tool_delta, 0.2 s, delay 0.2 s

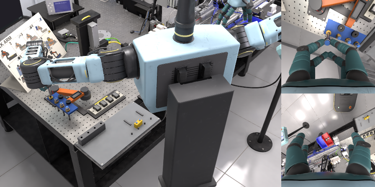R 396 683 1222, 0 100 0, -95 0 -30, 112, tips 19 -66 131, 19 66 131, -19 66 131, -19 -66 131. L -458 988 1159, -3 100 2, 93 3 -36, 9, tips 19 11 131, 19 -14 131, -19 -5 128, -19 5 128. Base. Camera 1180, 0 67 75, 100 0 0

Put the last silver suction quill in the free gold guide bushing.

R501500500500500500500 L499502507501500500491t500484492i500527486m500516491r500484491 B500500500
